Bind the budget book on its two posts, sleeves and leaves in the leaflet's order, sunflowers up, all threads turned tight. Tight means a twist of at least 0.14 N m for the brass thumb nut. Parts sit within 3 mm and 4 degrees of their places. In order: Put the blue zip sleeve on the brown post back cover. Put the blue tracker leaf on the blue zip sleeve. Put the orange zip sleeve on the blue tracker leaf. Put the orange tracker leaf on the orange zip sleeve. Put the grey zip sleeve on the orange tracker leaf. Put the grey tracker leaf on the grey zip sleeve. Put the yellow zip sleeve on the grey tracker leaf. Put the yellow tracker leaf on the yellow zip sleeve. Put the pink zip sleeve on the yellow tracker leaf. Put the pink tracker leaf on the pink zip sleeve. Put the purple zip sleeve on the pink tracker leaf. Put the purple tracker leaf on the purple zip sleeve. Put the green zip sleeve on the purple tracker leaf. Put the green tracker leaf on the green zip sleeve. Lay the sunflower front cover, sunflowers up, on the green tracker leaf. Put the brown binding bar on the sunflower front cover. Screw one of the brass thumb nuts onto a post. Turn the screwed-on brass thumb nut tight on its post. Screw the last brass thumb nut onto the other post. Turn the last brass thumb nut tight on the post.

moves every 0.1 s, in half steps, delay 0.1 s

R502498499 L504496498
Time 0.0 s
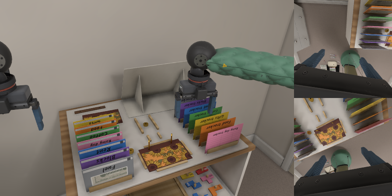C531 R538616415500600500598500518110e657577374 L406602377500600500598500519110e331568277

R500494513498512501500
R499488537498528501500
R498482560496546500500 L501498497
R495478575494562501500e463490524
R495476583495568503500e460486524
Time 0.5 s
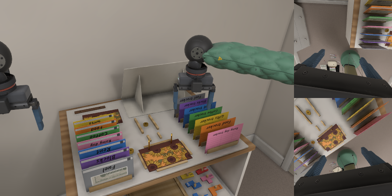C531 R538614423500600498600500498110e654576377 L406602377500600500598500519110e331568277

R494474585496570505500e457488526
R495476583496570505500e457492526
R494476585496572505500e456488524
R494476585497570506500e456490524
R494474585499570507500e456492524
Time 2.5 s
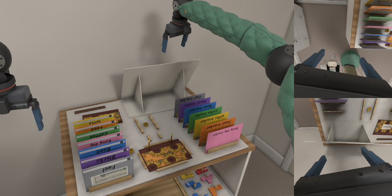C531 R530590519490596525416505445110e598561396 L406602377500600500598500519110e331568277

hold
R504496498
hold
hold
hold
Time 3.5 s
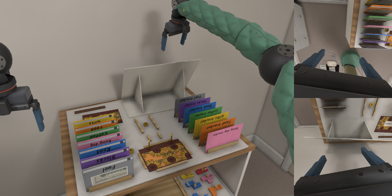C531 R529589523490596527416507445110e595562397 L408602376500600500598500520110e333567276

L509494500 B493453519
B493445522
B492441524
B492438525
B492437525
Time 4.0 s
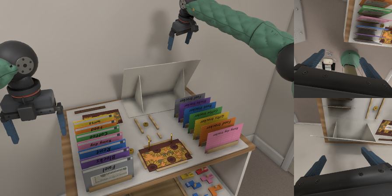C531 R537589525487596526421506439110e610562404 L427602369500600500596500527110e358567264

B492442523
B492445522
B493453519
B495464514
B497474510
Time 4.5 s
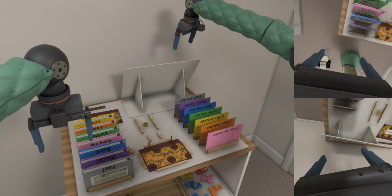C531 R542589527485596525426506433110e625562413 L445601363500600500594500535110e387568252

B498487505
hold
hold
hold
hold
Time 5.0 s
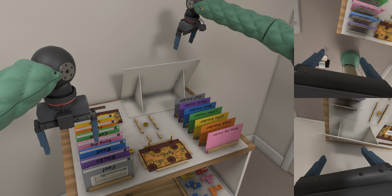C531 R543589528485596525427506432110e629562416 L449602362500600500593500536110e394568250

hold
hold
hold
hold
hold
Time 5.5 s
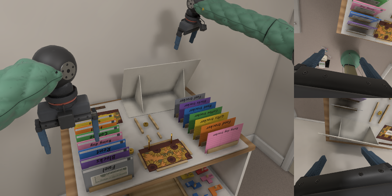C531 R543589528485596525427506432110e629562416 L449602362500600500593500536110e394567250

R494488497502494517460 L505510518500520500460
R483478498503490535460 L510524540500542500460
R474462498504486554460 L516538564500560500460
R465442494507486571460 L515548578501574502460e511500583
R468412492508490582460 L512552582501578502460e513504586
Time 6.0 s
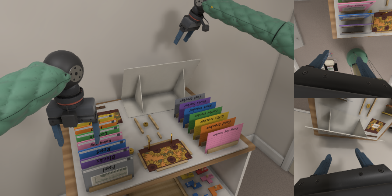C531 R538583527455586525434487426063e638565417 L450609373500600500600500501076e394568258

R475388488509496588461 L514550581502578499460e514512588
R490370490507504589500 L513552579502578499460e515518590
R510360497503512594500 L512554582503580501471e519520594
R536364508498522592500 L513554584503578501500e522524595
R559378520492532586500 L514554581500576500500e524528594
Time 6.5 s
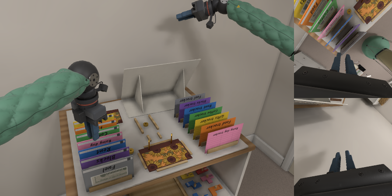C531 R533555526411533530456450425016e660581419 L453622393500600500579500438016e397570279

R573400529485538577500 L513550566500562500500e521524577
R575428534480540568500 L510546547503546501500
R562456526481534549500 L504532528503530501500
R541478512484522529500 L500516509
R526494506487516518500 L499506498
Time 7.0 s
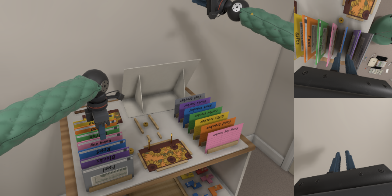C531 R552534536423482561478417448016e678581414 L456636410500600499537499407016e401576295

R520504507487514514500 L499508498
R524506510486514512500 L500508500
R525508514486516512500 L500506500
R527504513486516512500 L499506498
R528510510482516512500e467444486 L499504498
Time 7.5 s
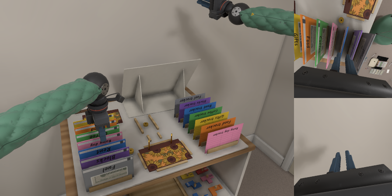C531 R558535539433481572484410460016e680555405 L456639410500600500537500407016e401577295

R528534510474520512500e457432480
R532550512470524512500e440418473 L501498497
R533556511465526512500e428420473
R534558509465524510500e437446484
R525562500466520505500e456476499
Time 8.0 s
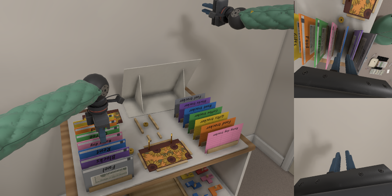C531 R567548543452495587491401489016e673533395 L455640410500600500537500407016e401578295

R515568494467516502500e471498509
R514568492469516501500e475508513
R512570489468514499500e474510514
R508572482465512498500e473508513
R503578471462512498500e471504513
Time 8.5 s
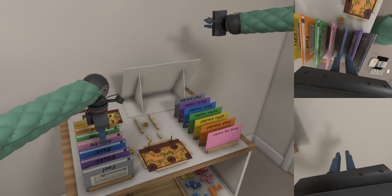C531 R571567542465522591493402520016e670529394 L456640410500600500537500407016e401578295

R501584463461512496500e473510517
R498596454458510493500e486530525
R494616438449508489500e507566542 L502498499
R488624418440506485500e521598555
R486622403439502483500e519612560
